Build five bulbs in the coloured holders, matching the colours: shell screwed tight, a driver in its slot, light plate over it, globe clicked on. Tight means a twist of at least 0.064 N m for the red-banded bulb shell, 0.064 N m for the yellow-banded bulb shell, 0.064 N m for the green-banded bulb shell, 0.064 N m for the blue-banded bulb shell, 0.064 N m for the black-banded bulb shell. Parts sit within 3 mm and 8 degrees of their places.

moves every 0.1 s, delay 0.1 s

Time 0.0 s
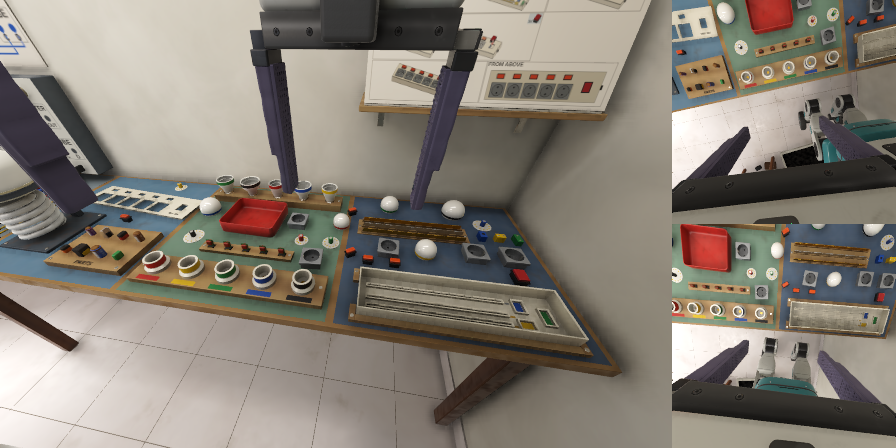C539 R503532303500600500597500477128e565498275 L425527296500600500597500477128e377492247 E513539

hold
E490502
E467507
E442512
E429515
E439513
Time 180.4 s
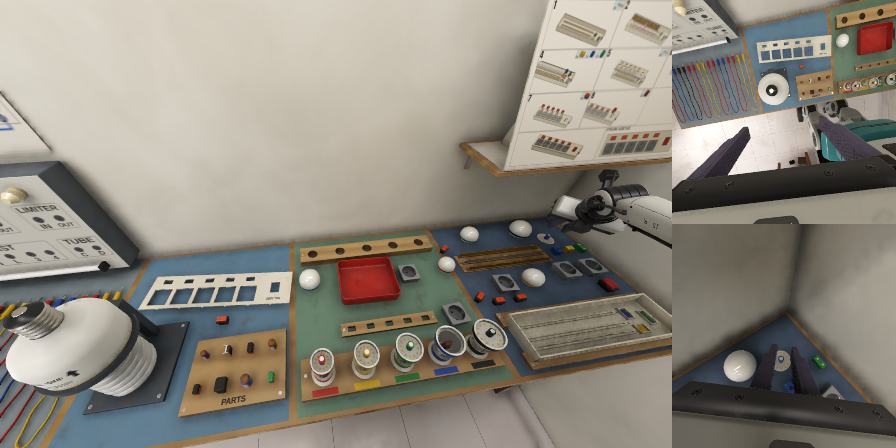C543 R672622378539577551580500439025e620549277 L407526269500600500600500510128e378490208 E494543

hold
hold
hold
R499504502
R499510503
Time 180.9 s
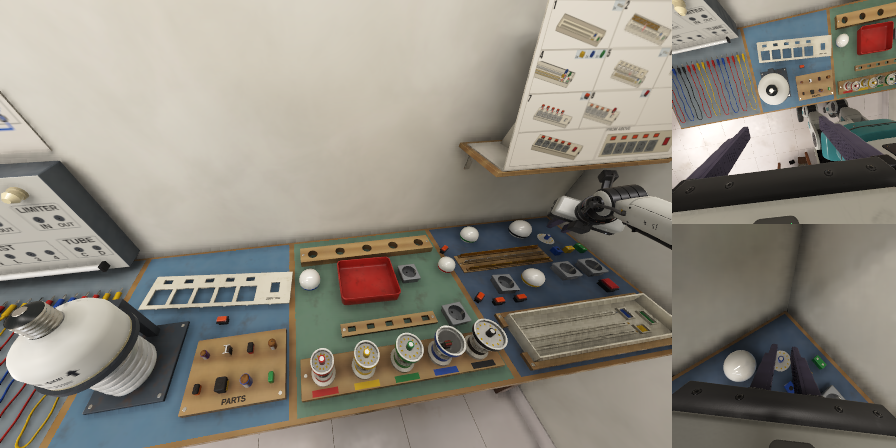C543 R673622378539576551580500439025e620549277 L407526269500600500600500510128e378490208 E494543

R499515502
R500518500
R500514500
R500508500
R500504500
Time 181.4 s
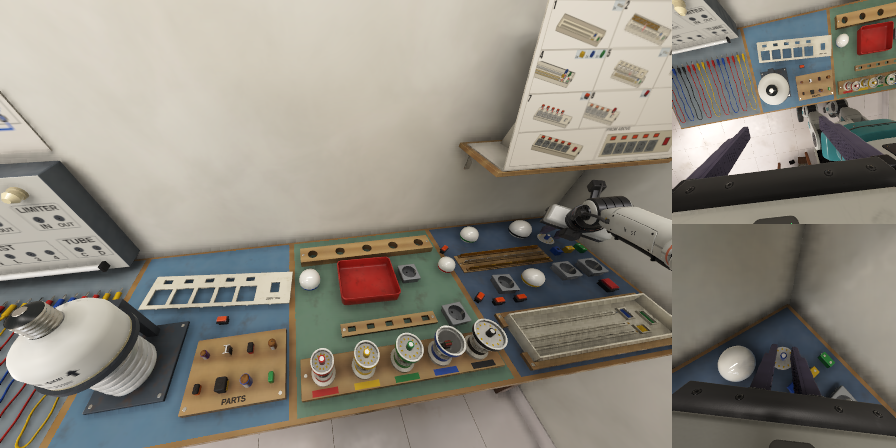C543 R672630379539576551580500440025e616554280 L407526269500600500600500510128e378490208 E494543

hold
R500501500
R500501500500500500475
hold
R500500500
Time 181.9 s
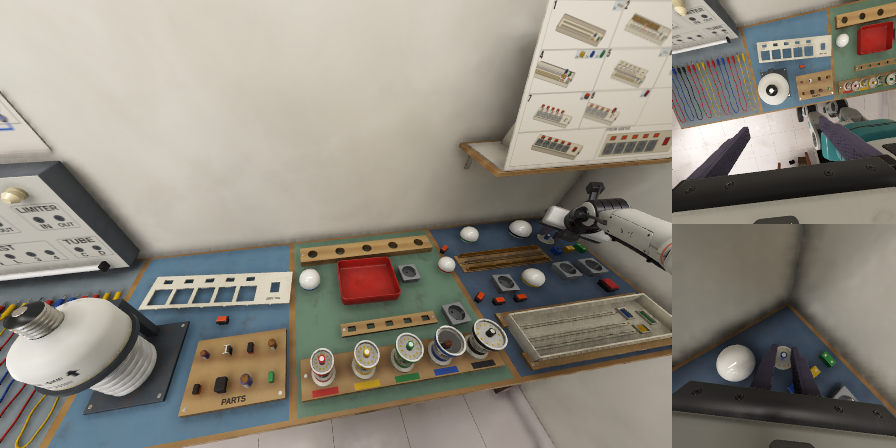C543 R672631379539576551580500439025e615555280 L407526269500600500600500510128e378490208 E494543

hold
hold
hold
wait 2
R500491500
R498480498
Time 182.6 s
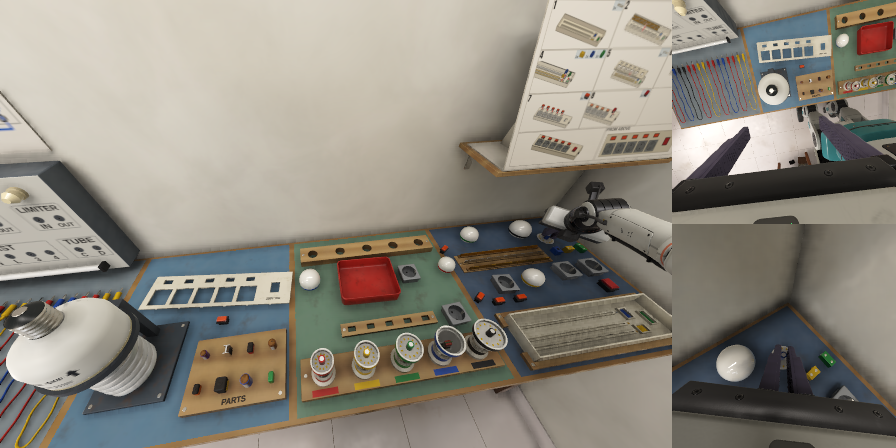C543 R672629379539576551580500439011e616554280 L407526269500600500600500510128e378490208 E494543

R494469492500499500500
R489463485500498500500
R483463478
R476466472500501501500
R470469466500503501500
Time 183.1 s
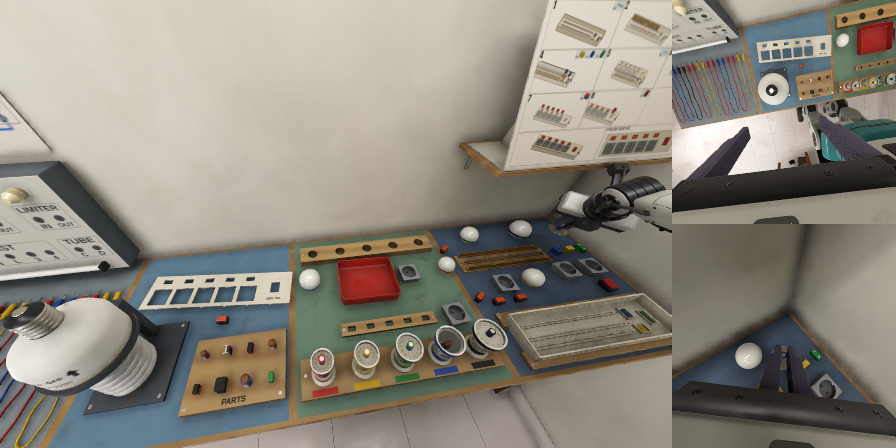C543 R666612372539576552580500440011e627543267 L407526269500600500600500510128e378490208 E494543

R465473461499506501500
R461477457498510502500
R458481456497514503500
R456485456496516503500
R455488457496518504500
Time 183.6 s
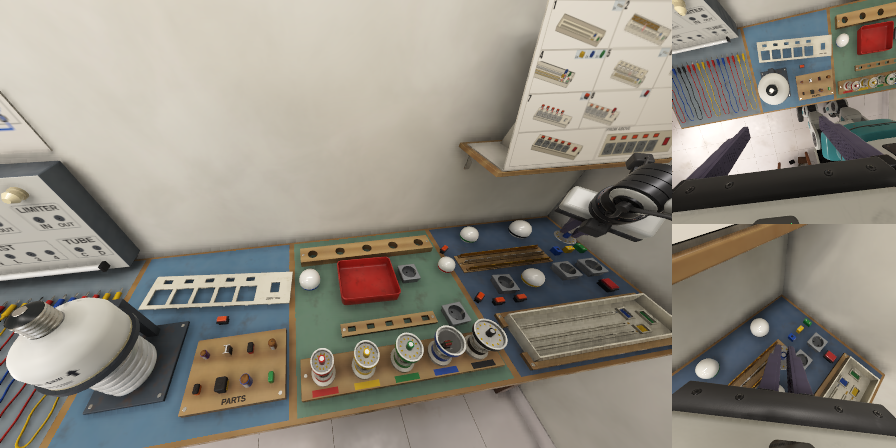C543 R642598347546578541566501425011e635537248 L407526269500600500600500510128e378490208 E494543

R454490456496520505500
R452492457496521505500
R450494458496521505500
R448496459496522505500e492498527
R447497460497523506500e489498530
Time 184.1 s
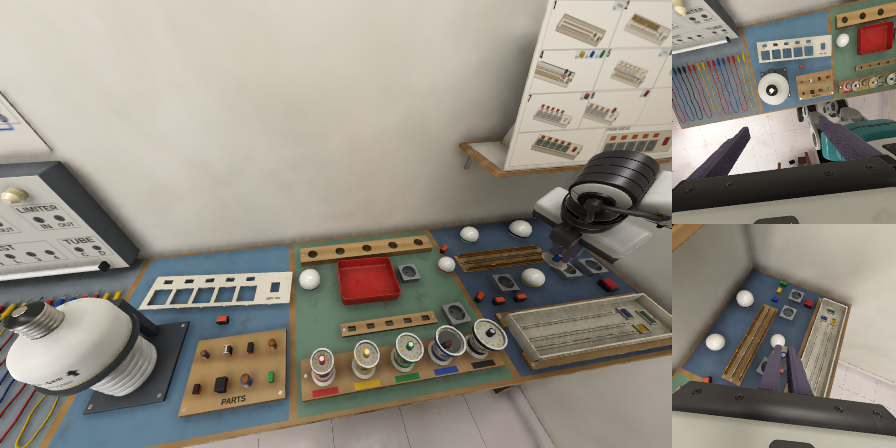C543 R615594323550584519533501405011e633537256 L407526269500600500600500510128e377490208 E494543

R446499461498523506500e487499532
R444502462498523506500e484498534
R443502463498523506500e481493535 Le501499500
R442504465498523507500e478487534 Le501500501
R441507467499522506500e475481534
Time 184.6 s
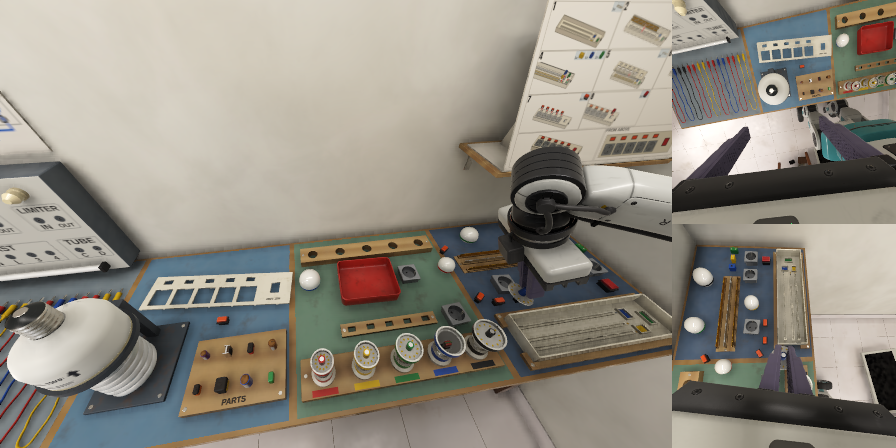C543 R588594305545589499494502400011e626535270 L407526269500600500600500510128e378490208 E494543

R441510469500521505500e471476534
R444513473500517504500e467478533
R451516478499513503500e467490530
R467518486499507502500
R483516493499503502500
